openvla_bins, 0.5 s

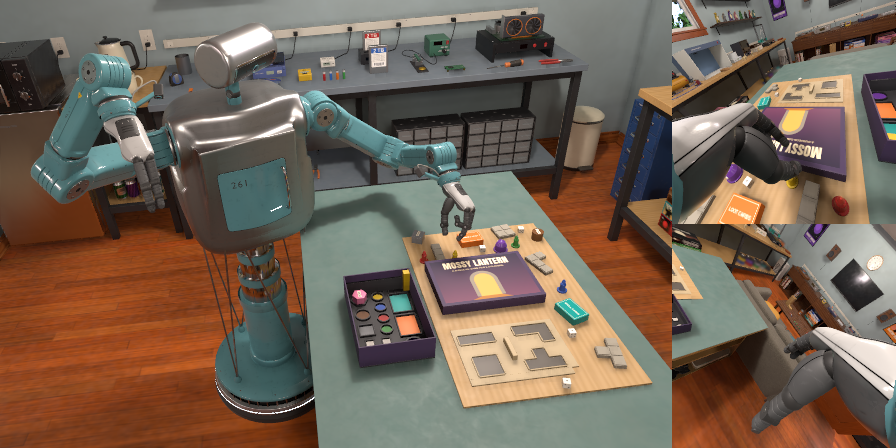R -347 -65 1005, 6 83 56, 44 48 -76, 96, tips 15 -12 123, 21 106 124, 4 106 125. L 318 26 1459, -20 95 24, -72 -30 62, 16, tips 15 -25 124, 15 -69 125, 6 -43 74. Base. Camera 958, -6 -83 -56

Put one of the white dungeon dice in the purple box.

128 128 128 128 128 128 255 128 128 128 128 128 128 128 128 128 169 113 145 125 67 92 42 128 128 128 128 128 128 128 128 128 128 128 128
